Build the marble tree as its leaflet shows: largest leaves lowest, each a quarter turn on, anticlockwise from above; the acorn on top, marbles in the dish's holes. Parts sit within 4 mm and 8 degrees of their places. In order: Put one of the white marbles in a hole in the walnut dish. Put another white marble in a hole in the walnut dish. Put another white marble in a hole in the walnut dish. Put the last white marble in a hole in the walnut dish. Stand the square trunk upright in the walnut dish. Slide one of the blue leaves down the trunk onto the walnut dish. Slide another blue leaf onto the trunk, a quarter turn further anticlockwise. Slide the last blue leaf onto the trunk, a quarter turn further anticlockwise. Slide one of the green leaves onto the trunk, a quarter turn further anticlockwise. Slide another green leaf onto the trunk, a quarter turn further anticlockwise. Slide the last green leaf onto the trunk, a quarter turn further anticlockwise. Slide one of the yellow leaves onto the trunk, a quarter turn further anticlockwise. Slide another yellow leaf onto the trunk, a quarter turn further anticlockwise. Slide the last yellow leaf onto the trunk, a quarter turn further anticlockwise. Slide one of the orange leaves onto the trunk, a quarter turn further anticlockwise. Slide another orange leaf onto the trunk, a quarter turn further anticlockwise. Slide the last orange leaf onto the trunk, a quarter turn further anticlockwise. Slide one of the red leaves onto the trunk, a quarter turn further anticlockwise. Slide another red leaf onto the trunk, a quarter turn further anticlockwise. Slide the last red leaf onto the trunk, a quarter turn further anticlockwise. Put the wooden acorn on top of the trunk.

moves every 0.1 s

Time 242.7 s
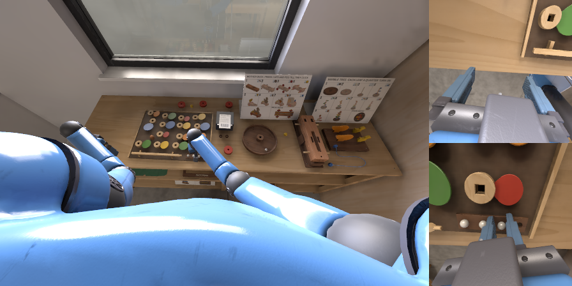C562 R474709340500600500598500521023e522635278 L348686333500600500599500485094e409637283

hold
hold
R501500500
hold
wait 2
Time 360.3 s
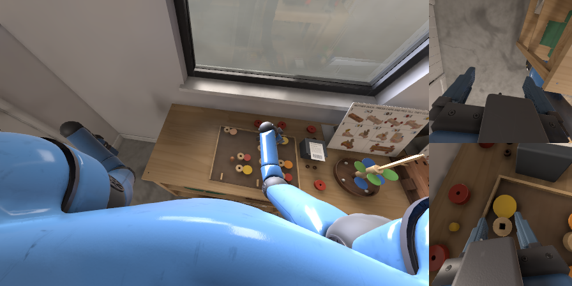C562 R605699365563575520531500405053e558643274 L348686333500600500599500485094e409637283

R501514501
R501519500
R500517500
R500511500
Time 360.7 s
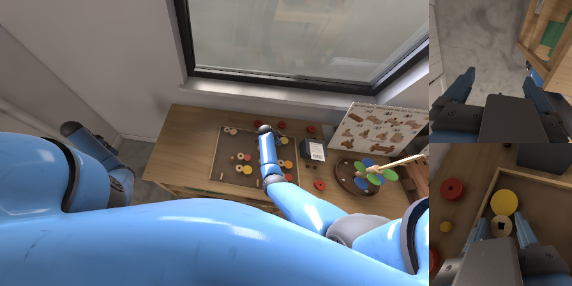C562 R605706365563575520531500405053e559642276 L348686333500600500599500485094e409637283

R500505500
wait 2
R500499500500500500460
R500500500500500500460
R500500500500500500460
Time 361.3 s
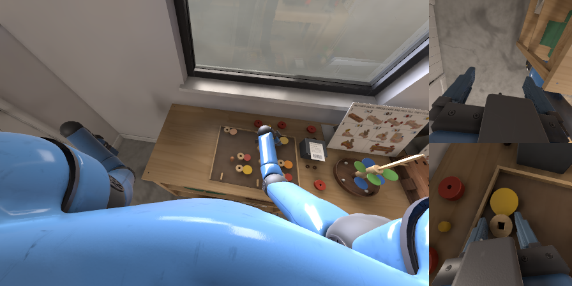C562 R605707365563575520531500405053e559642277 L348686333500600500599500485094e409637283

hold
R500499500500500500460
R500499500500500500490
R500498500501500500490
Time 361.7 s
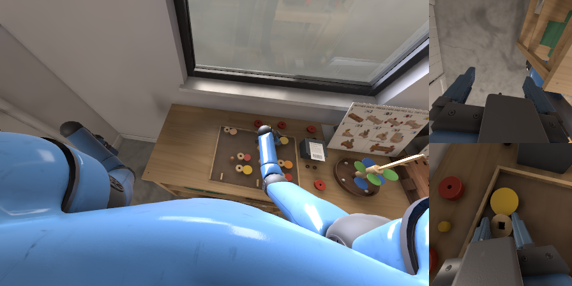C562 R605707365563575520531500405042e559642277 L348686333500600500599500485094e409637283

R500492500501500500490
R501485499
R504477498
R509470496500499500500
